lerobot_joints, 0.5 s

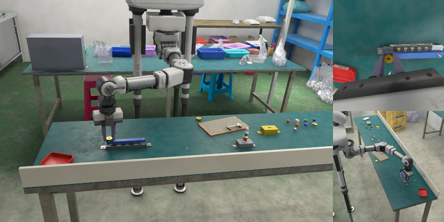R joints -9 87 88 78 93 91 98, 759 -307 903, 0 -1 -100, -21 98 -1, 23. Torso joints 662. Base. Camera 1729 -234 1502, -88 15 -44, 15 99 4
{"j1.pos": -8.8, "j2.pos": 86.7, "j3.pos": 88.3, "j4.pos": 78.5, "j5.pos": 93.3, "j6.pos": 90.5, "j7.pos": 98.4, "grip.pos": 21, "t1.pos": 661.6, "forward.pos": 0.0, "left.pos": 0.0, "turn_left.pos": 0.0}

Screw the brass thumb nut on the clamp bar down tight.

{"j1.pos": -9.2, "j2.pos": 87.3, "j3.pos": 89.2, "j4.pos": 79.0, "j5.pos": 93.2, "j6.pos": 89.6, "j7.pos": 123.4, "grip.pos": 13, "t1.pos": 661.7, "forward.pos": 0.0, "left.pos": 0.0, "turn_left.pos": 0.0}
